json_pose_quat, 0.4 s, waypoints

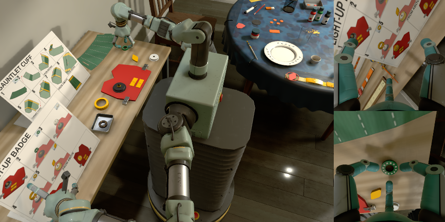R 573 -462 820, 0 0 -100, -68 -73 0, 50, tips 0 -33 134, 28 16 134, -29 16 134. L 370 535 986, 71 -22 -66, -49 -84 -24, 142, tips 0 82 147, 71 -41 147, -71 -41 147. Base. Camera -113 730 1876, 21 -59 -78, -95 -32 -1
{"right": {"position": [0.573, -0.462, 0.820], "rotation": [0.002, -0.930, 0.367, 0.000], "gripper": 0.050, "thumb": [0.000, -0.033, 0.134], "index": [0.028, 0.016, 0.134], "middle": [-0.029, 0.016, 0.134]}, "left": {"position": [0.370, 0.535, 0.986], "rotation": [0.004, -0.867, 0.283, -0.411], "gripper": 0.142, "thumb": [0.000, 0.082, 0.147], "index": [0.071, -0.041, 0.147], "middle": [-0.071, -0.041, 0.147]}, "base": [0.000, 0.000, 0.000]}

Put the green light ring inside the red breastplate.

{"right": {"position": [0.574, -0.464, 0.800], "rotation": [0.000, -0.930, 0.368, -0.001], "gripper": 0.049, "thumb": [0.000, -0.032, 0.133], "index": [0.028, 0.016, 0.133], "middle": [-0.029, 0.017, 0.134]}, "left": {"rotation": [0.003, -0.866, 0.286, -0.411]}}
